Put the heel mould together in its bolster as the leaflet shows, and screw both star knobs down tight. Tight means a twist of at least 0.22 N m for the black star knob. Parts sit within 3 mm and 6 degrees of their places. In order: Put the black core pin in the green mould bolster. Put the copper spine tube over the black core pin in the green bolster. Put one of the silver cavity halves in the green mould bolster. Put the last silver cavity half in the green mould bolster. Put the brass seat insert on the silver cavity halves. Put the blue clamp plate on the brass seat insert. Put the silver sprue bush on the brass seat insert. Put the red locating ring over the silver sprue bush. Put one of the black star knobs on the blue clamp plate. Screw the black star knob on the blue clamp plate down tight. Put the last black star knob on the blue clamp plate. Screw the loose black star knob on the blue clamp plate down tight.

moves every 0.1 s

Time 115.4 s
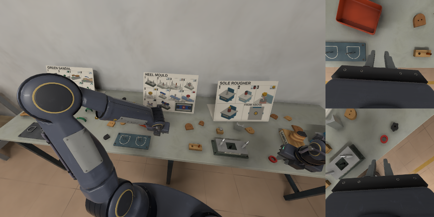C545 R642640302523594526573501432021e599545227 L497645347507594533598501478027e440539301

R540484466499513500500 L553510486500512499500
R533486472499510499500 L553510486500512499500
R523490480500507499500 L552509486500513500500
R512494488500504500500 L553509486500513500500
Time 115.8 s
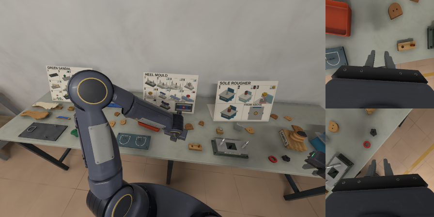C545 R657635290527594522562501421021e596543224 L520650341513594531592501461027e454544313

R504497495500502500500 L552509487500512499500
L553510486500512499500
L550509486500512499500
R498499500 L543507488500510499500
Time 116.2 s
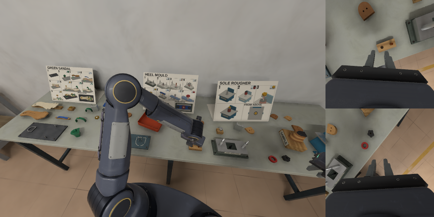C545 R658634289527594521560501420021e596543224 L543654335518594528584501445027e471550319

L531505491500507499500
L515502495501504499500
hold
hold
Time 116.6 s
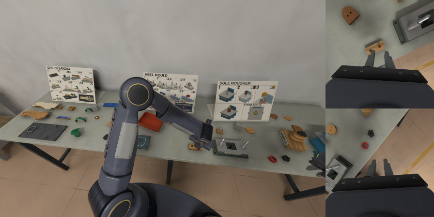C545 R658634289527594521560501420021e596543224 L551656333520594528580500439027e477553320

L499499500500500500500
hold
hold
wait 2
R498499499 L498499500
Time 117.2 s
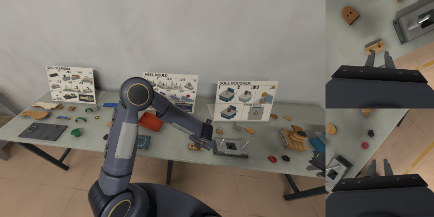C545 R658634289527594521560501420021e596543224 L551656333520594528580501439027e477553320

R497499499 L497499500
hold
hold
hold
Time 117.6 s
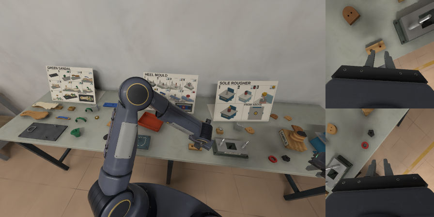C545 R657634289527594521560501420021e596543224 L551656333520594528580501439027e477553320

L501510502
L504520505
L505524506
L504524506
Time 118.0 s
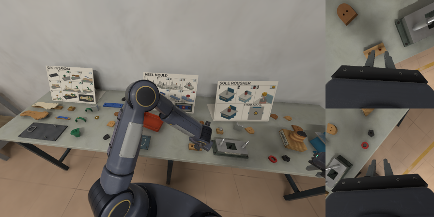C545 R657634289527594521560501420021e596543224 L553664335520594527580501439027e481557323

L504521505
L503517505500500499500
L501509503
L499503501
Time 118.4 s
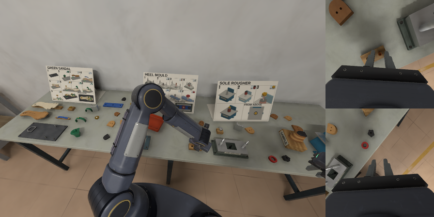C545 R657634289527594521560501420021e595543224 L554670337521594527580500439027e485561325

hold
hold
L499499499500500500473
hold
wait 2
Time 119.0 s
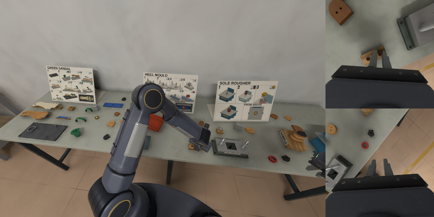C545 R657634289527594521560501420021e595543224 L554670337521594527580500439013e485561325

hold
L499499499
hold
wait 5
L499487500
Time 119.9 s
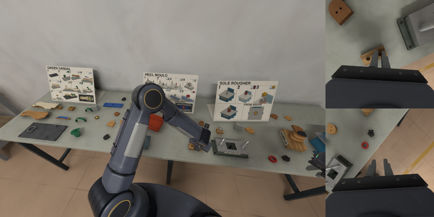C545 R657634289527594521560501420021e595543224 L554670337521594527580500439009e485561325

L500474499
L505466495
L513466490
L527476483500501500500
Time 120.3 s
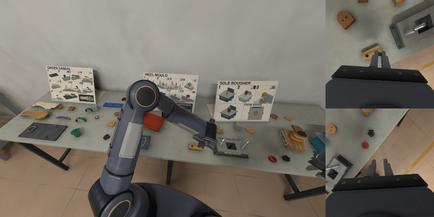C545 R657634289527594521560501420021e596543224 L559656334521594527580500439009e482556322

L537487478500502500500
L543493477500502500500
L543493481
L543493490500502500500
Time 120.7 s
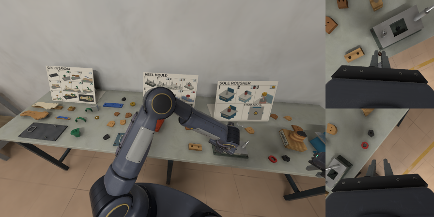C545 R657634289527594521560501420021e595543224 L577653326521594527578500437009e494560318

L543492501
L544491512500502499500
L542491519
L536496521
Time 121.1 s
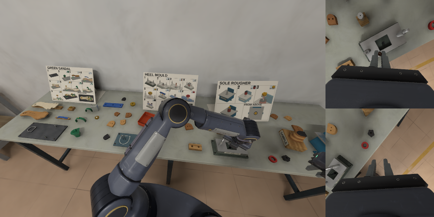C545 R657634289527594521560500420021e595543224 L596650331521594526577500436009e506570317

L528504517501501499500
L516513510
L505519503
L500514500
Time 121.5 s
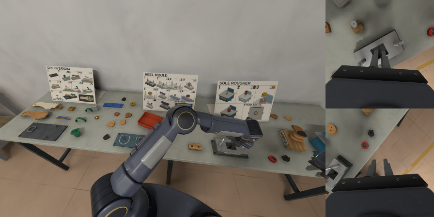C545 R657634289527594521560501420021e595543224 L602656335522594526576500435009e513578317

hold
hold
hold
L498502499
L498506499
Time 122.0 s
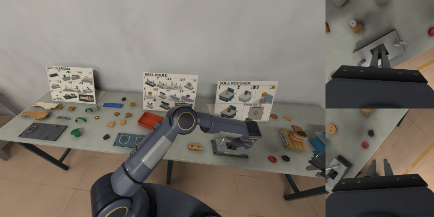C545 R657634289527594521560501420021e595543224 L602657335522594526576500435009e513579317

L498507499
L499506500
L499503500
hold
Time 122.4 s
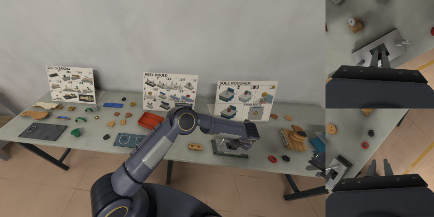C545 R657634289527594521560501420021e595543224 L602660335522594526576500435009e514580317

hold
L499503499
L499507499
L499508499
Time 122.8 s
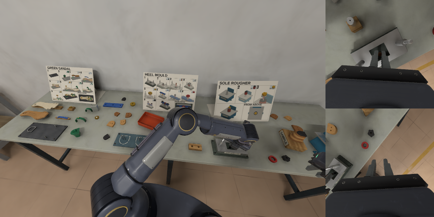C545 R657634289527594521560501420021e595543224 L602662335522594526576500435009e514581317

L499505500
L499503500
hold
hold
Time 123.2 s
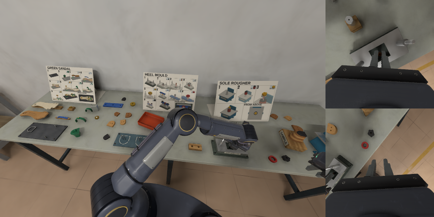C545 R657634289527594521560501420021e595543224 L602663335522594526576500435009e515582317

L498500499500500500533
hold
hold
hold
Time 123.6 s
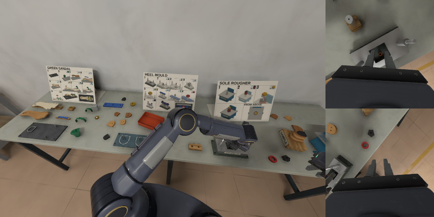C545 R657634289527594521560501420021e595543224 L602663335522594526576500435036e514582318

hold
hold
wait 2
R494502513500498500540 L499485499
R489505527499496500540 L499470499
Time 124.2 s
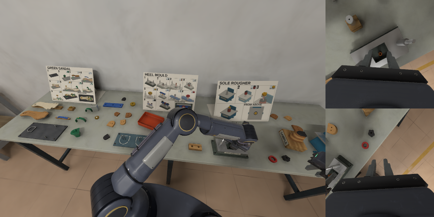C545 R656635291527594521561501421021e596544225 L602661335522594526576500435042e514581317

R485507540499495501540 L497458500
R482509548498494501540 L494454501
R481509552498493501540 L485458502500497500500
R481510553499493501535 L473468503499495501500
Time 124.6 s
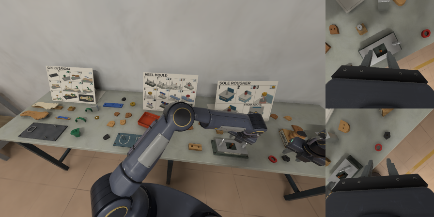C545 R650639311523595521568499427047e607551233 L599644335522594527577500436042e509572317

R480509552499493501500 L460480504499492500500
R480509551499493501500 L452490506500490500500
R481509551499493501500 L446496507500489500500
R482510550499493501500 L445497507500489501500
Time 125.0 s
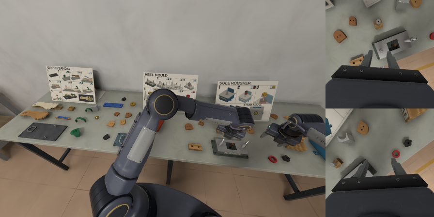C545 R643643333519596521575500434067e615561248 L581638338519594529585499447042e494561319

R481510552499493501500 L443497507500489501500
R481509552499493501500 L443498507500489501500
R480509552499493501500 L443498507500489500500
R481509549499493500500 L444497506500489500500
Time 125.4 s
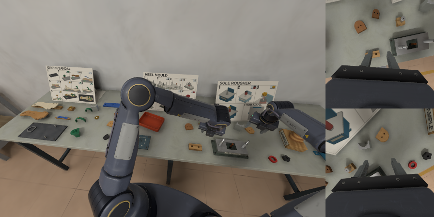C545 R635648355515597520581500442067e617572267 L557637341514594532592500461042e477552318

R484508541500494500500 L443497506500489500500
R489505529500496500500 L444498507499489501500
R494502514 L445497506499489501500
R497500505 L444497506500489501500
